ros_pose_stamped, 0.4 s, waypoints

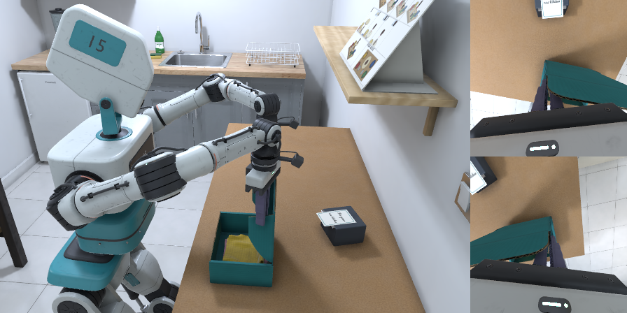R 503 -102 1034, 0 -1 -100, -34 -94 1, 7. L 501 99 1035, 0 0 -100, 36 -93 0, 7. Base. Camera 520 -949 1673, -9 88 -47, 99 11 0
right_pose: {position: {x: 0.5028, y: -0.1022, z: 1.0342}, orientation: {x: 0.985, y: -0.172, z: 0.001, w: 0.004}}
right_gripper: {position: 0.0072}
left_pose: {position: {x: 0.5012, y: 0.0985, z: 1.0350}, orientation: {x: -0.983, y: -0.181, z: -0.002, w: 0.002}}
left_gripper: {position: 0.0067}
base: {forward: 0.0000, left: 0.0000, turn_left: 0.000}

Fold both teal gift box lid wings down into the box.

right_pose: {position: {x: 0.5042, y: -0.0959, z: 1.0344}, orientation: {x: 0.971, y: -0.241, z: -0.001, w: 0.001}}
right_gripper: {position: 0.0084}
left_pose: {position: {x: 0.5029, y: 0.0917, z: 1.0346}, orientation: {x: -0.968, y: -0.250, z: -0.001, w: 0.000}}
left_gripper: {position: 0.0082}
base: {forward: -0.0001, left: 0.0000, turn_left: 0.000}
